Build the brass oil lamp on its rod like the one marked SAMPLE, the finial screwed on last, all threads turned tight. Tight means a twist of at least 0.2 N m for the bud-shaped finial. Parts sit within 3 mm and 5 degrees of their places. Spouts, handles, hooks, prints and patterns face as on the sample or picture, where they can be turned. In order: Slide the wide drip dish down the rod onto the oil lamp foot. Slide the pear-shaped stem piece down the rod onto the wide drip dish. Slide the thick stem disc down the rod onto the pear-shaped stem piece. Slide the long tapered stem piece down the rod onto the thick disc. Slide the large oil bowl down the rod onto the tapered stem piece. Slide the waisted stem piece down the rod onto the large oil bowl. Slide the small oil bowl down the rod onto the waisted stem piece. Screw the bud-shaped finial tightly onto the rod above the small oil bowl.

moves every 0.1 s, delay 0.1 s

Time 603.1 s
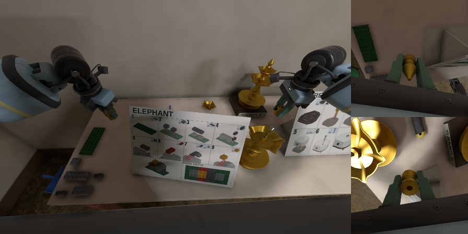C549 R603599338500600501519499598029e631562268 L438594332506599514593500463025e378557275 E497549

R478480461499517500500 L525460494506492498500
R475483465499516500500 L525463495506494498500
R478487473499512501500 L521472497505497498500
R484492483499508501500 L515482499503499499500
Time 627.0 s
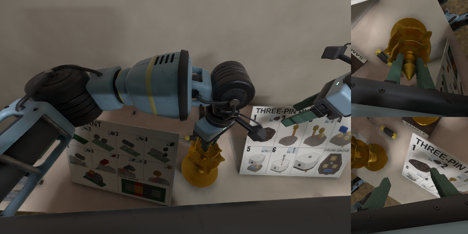C549 R581572312475593528575500566078e643547243 L524594300500600500415500447025e447545299 E497549

L500500504501552500500
L500500504501551500500
L501500504501552499500
L501500504501553499500
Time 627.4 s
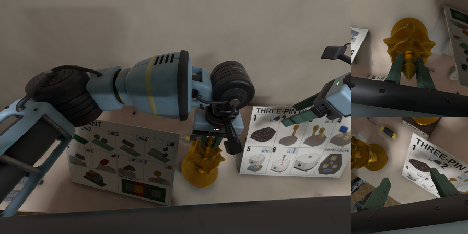C549 R581572312475593528575500566078e644547242 L523594300500600499403500523025e447545299 E497549

L502500504501552499500
L502500504501552499500
L503500504501552499500
L503500503500548499500
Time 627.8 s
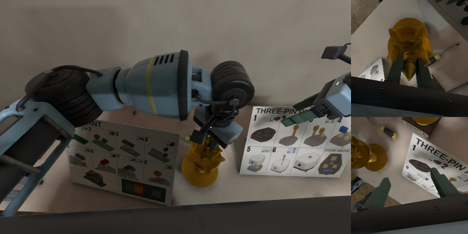C549 R581572312475593528575500566078e644547242 L523594300499600500449500586025e447545299 E497549

L503500503500530499500
hold
hold
hold
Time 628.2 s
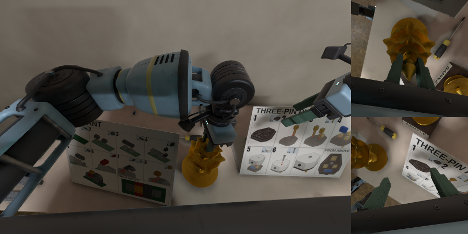C549 R581572312475593528575500566078e644547242 L523594300499600500484500599025e447545299 E497549

L501500501500500500500
hold
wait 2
L503500502501491498513
L504500502501481498500
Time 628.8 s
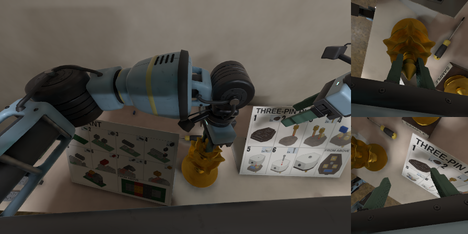C549 R581572312475593528575500566078e644547242 L523594300498600500484500599025e447545299 E497549

L503500502500467499500
L501500501500454500500
L500500500500449500500
L500500499500448500500
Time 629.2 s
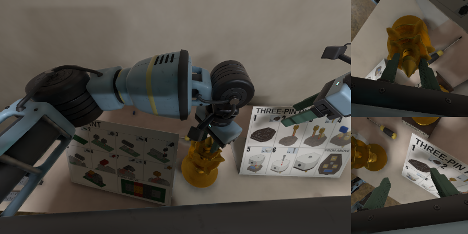C549 R581572312475593528575500566078e643547242 L523594301500600500441500581038e447545299 E497549

L500500500500448500500
L500500500500448500500
L500500500500448500500
L500500500500448500500
